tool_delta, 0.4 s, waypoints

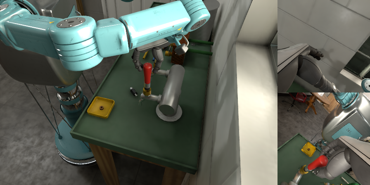R 23 408 483, 0 100 1, -93 0 36, 33, tips 15 23 124, 23 70 125, 7 71 125. L 62 153 740, 33 35 -88, -94 1 -35, 96, tips 15 12 123, 21 -106 124, 4 -106 125. Base. Camera 704, -1 74 68, 100 2 0

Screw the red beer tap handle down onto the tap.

R501500498501501457499t499500500i500500500m500500500 L500501499500500500500 B500500500
